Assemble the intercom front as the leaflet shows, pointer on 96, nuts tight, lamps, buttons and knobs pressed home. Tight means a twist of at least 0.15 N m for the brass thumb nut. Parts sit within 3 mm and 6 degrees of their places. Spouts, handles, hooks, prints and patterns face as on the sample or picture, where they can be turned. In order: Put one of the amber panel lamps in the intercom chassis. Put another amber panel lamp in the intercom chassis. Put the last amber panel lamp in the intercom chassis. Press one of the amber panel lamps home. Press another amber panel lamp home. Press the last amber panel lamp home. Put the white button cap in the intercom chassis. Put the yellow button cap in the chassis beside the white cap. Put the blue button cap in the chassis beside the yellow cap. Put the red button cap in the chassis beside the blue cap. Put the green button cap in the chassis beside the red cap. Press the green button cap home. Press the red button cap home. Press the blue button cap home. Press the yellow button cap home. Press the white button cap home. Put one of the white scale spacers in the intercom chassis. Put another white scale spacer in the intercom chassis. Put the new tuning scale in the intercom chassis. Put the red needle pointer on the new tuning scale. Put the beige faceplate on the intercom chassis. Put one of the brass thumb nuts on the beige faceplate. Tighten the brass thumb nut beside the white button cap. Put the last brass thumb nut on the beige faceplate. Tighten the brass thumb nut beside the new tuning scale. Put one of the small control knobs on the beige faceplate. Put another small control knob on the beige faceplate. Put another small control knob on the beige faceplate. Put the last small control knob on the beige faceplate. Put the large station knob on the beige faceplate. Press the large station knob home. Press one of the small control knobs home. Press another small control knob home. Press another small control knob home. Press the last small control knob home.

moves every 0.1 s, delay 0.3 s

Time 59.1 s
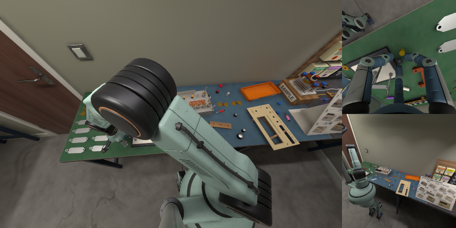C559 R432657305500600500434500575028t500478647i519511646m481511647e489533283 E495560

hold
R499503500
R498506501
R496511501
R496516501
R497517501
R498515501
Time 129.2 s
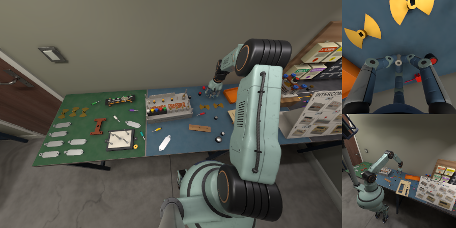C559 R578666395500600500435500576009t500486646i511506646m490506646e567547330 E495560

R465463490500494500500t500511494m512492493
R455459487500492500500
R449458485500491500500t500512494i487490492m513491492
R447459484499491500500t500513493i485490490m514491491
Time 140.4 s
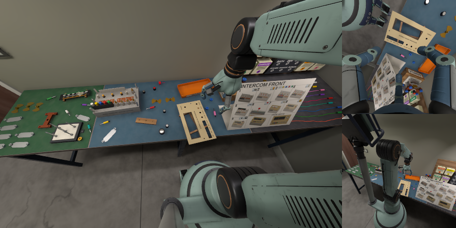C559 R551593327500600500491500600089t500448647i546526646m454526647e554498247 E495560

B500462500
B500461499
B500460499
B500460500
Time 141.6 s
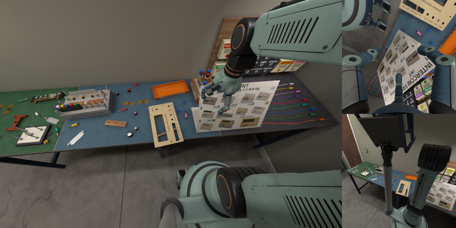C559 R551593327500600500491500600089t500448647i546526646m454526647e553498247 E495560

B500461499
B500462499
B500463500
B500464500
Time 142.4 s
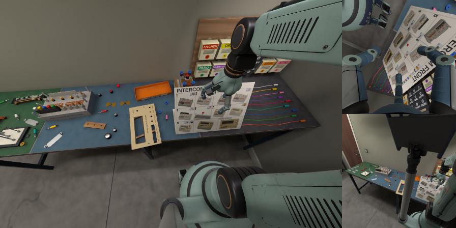C559 R551593327500600500491500600089t500448647i546526646m454526647e554498247 E495560

B500469500
B500470500
B500471500
B500472500
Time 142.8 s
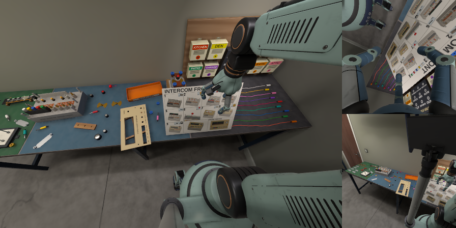C559 R551593327500600500490500600089t500448647i546526646m454526647e553498247 E495560

B500473500
B500475500
B500477500
B500478499
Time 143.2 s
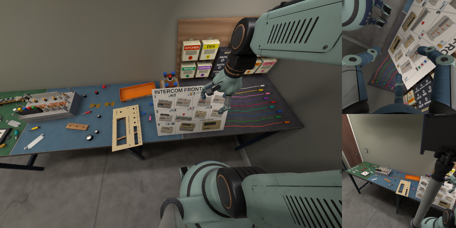C559 R551593327500600500491500600089t500448647i546526646m454526647e554498247 E495560

B500479499
B500481500
B500483500
B500485500
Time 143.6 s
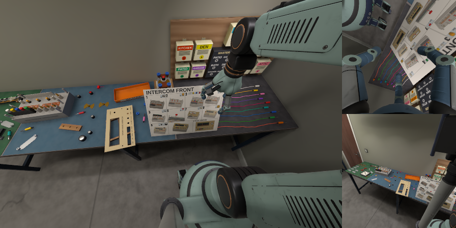C559 R551593327500600500491500600089t500448647i546526646m454526647e554498247 E495560

B500487500
B500488500
B500490500
B500492500
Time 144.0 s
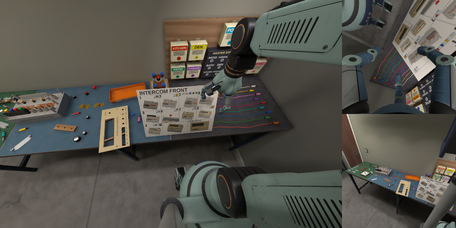C559 R551593327500600500490500600089t500448647i546526646m454526647e553498247 E495560

B500494500
B500496500
hold
B500498500
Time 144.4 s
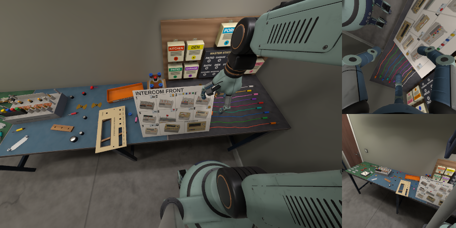C559 R551593327500600500490500600089t500448647i546526646m454526647e553498247 E495560

B501496500
B502492500
B503488500
B505484500
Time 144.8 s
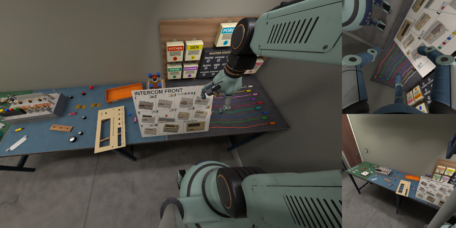C559 R551593327500600500491500600089t500448647i546526646m454526647e554498247 E495560

B506480500
B507476500
B507473500
B508471500
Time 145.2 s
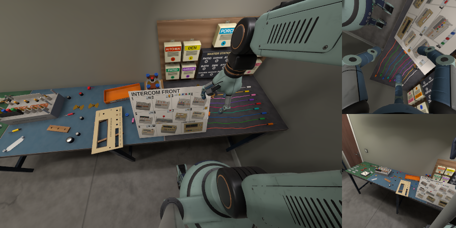C559 R551593327500600501491500600089t500448647i546526646m454526647e554498247 E495560

B509469500
B510466499
B510464499
B511463500
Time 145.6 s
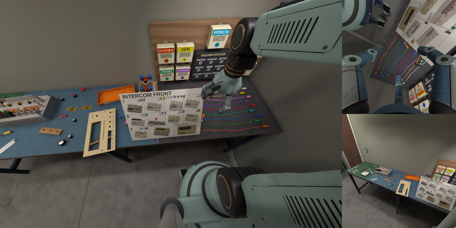C559 R551593327500600500491500600089t500448647i546526646m454526647e554498247 E495560

B511463500
B511463500
B510463500
B510464500
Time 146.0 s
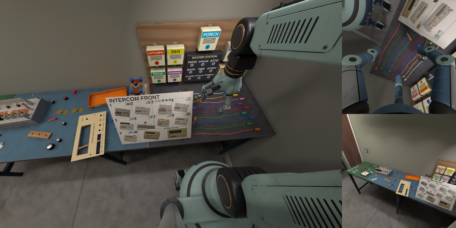C559 R551593327500600500490500600089t500448647i546526646m454526647e553498247 E495560

B510465500
B510467500
B509470499
B508472499
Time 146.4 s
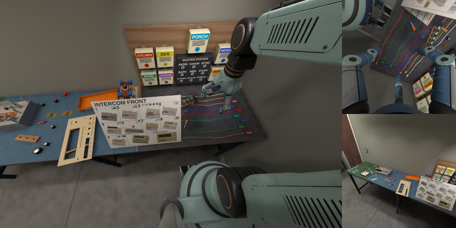C559 R551593327500600500491500600089t500448647i546526646m454526647e553498247 E495560

B507475500
B506478500
B505482500
B504486500
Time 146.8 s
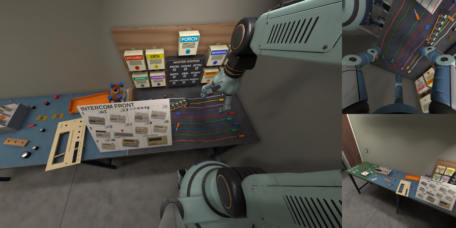C559 R551593327500600500490500600089t500448647i546526646m454526647e555498247 E495560

B503490500
B502494500
hold
hold
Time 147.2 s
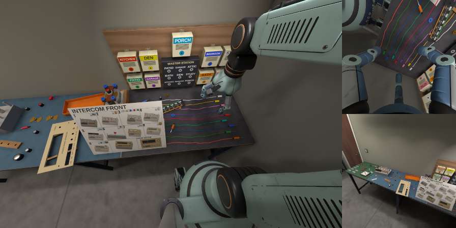C559 R551593327500600500490500600089t500448647i546526646m454526647e553498247 E495560

R495504503500499500500t500497500i501501500m498502500
R490510507500498500500
R483520514500497500500
R475528520500496500500
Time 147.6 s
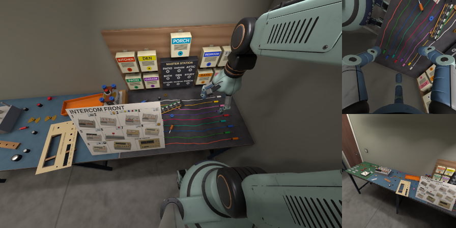C559 R551593327500600500490500600089t500448647i546526646m454526647e554498247 E495560

R467535525500494500500
R462540528500493500500i501500500
R461542530500493501500
R461543530501493501500
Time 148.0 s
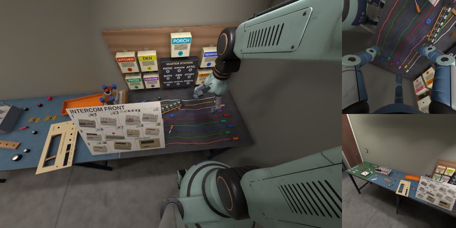C559 R543601333501600500486500599093t500445647i547527646m452528647e553498257 E495560

R460543531501493501500
R460543530501493501500
R459544531501492501500
R460543531501492501500
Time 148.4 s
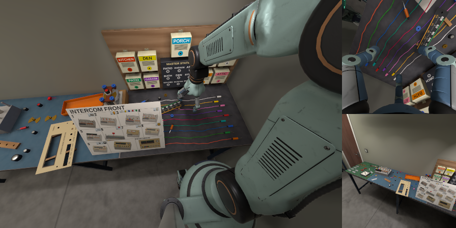C559 R529617344501600499477501597094t500445647i547527646m452528647e546504280 E495560

R462542529500493501500
R466540526501494501500
R473535521501495501500
R481527515501497501500
